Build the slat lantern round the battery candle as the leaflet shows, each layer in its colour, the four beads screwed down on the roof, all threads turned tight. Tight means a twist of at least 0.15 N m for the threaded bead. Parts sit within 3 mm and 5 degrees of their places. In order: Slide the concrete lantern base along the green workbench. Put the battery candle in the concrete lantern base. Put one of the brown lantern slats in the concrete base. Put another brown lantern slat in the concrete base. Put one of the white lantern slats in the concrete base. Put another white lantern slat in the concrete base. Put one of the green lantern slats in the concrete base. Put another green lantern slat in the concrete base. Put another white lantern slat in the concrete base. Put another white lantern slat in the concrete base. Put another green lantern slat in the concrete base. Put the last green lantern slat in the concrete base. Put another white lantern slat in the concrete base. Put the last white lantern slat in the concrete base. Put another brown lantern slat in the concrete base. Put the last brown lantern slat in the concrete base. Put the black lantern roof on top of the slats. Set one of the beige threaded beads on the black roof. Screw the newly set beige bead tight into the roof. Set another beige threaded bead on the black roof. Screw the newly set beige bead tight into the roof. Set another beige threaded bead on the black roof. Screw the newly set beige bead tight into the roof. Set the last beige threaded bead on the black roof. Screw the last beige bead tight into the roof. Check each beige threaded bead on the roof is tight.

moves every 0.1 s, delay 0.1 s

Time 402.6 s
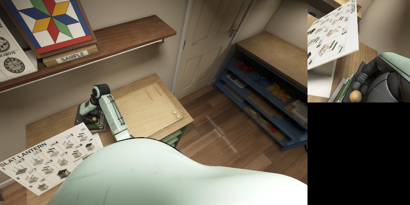C556 R402685340500600501405500468025t519534648i531578650m508578650r486549577e471651282

R500499501499460499500r500499503
R499499500499475500500
hold
hold
R501499499
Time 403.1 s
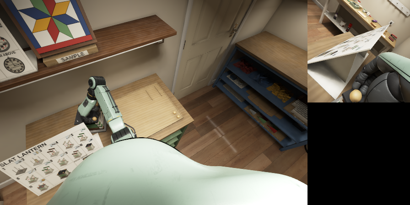C556 R402685340499600500425500434025t519534648i531578650m508579650r486548580e465644291

Rt500501500i500499500m500498500
Rt500504500i500496500m500495500
R500500500500501499500m500495500
R500500500500504499500t500504500i500501500m500495500
R501500500500508500500t500504500m500499500
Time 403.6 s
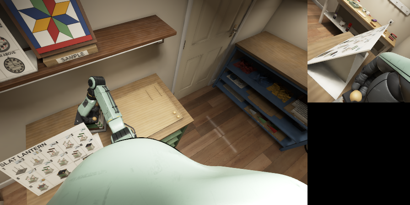C556 R403685340500600500423500437019t519537649i531576650m508574650r486548580e466644291

R501500500500522500500t501501500i500498500m500498499
R501500500500537500500t501505498i500495499m500496498r500500498
R501500499500542500500t501506498i499495499m500495498r500500496
R501500498501542501500t501507498i499495499m499495498
R500500499501542501500t502508498m499494498r500500496
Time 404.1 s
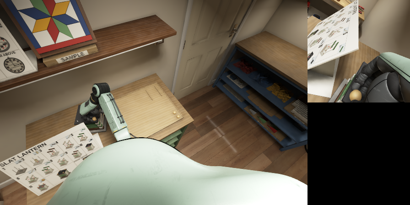C556 R403685340500600500400500496016t518539648i531575650m508574650r486548576e474654276

R500500500501540500500t503509498i499495499r500500497
R500500500501538500500t504510497i499494498m500494497r500500497
R500500499501536500500t505510497m500495498r500501497
R499499498501535500500t505511497i499492498r500501497
R499499498501534500500i498492498r500501497
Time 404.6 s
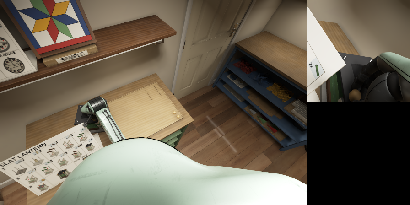C556 R403685340500600500418501558013t516540647i532575650m508570649r486549572e478659263

R499499499501534500500t508511498r500501497
R499500500501531500500
R498500499500519500500
Rt509511497r500502499
hold
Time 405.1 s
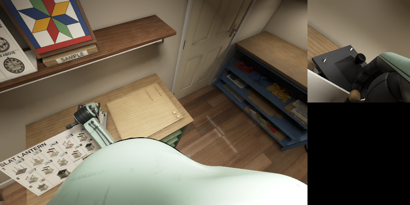C556 R403685339500600500456500590013t516539648i531574650m508569648r486551568e477660258

Rt509512497m500499500
Rt506509498i499494498
Rt502503500i500498500
R498500499500498500500t499500500i500501500m500500499r500499500
R498500499500495500500t499500500m500501500
R499500499500491500500t500500499i500501500
R499500499500481500500t501499500i500501500m500502500
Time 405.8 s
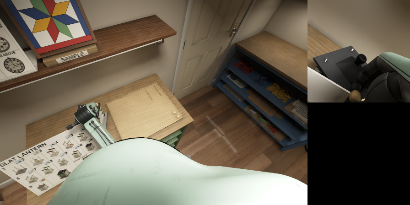C556 R403684340500600500450499587017t516537648i531576650m507571649r486551567e478660258

R499500499500472499500t501498500i500503500m500503500
R500500500500468500500t501497500i500503500m500503500
R500500501499466500500
R501500501499465500500t500499500
R501500501500465500500
